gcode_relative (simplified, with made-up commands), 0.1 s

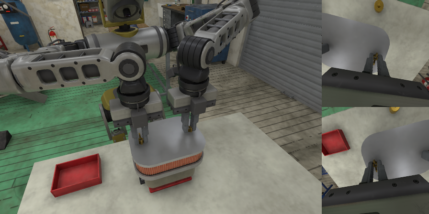R 423 -98 193, 0 0 -100, 15 99 0, 13. L 443 39 192, -1 0 -100, 14 99 0, 13. Base. Camera 734 -176 521, -74 33 -59, 43 90 -3

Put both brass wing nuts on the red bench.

T1 G91 G1 X-1.9 Y0.1 Z7.5 A0.0 B0.0 C0.0 S0.3
T2 G91 G1 X-2.0 Y1.1 Z7.4 A0.0 B0.0 C0.0 S0.4
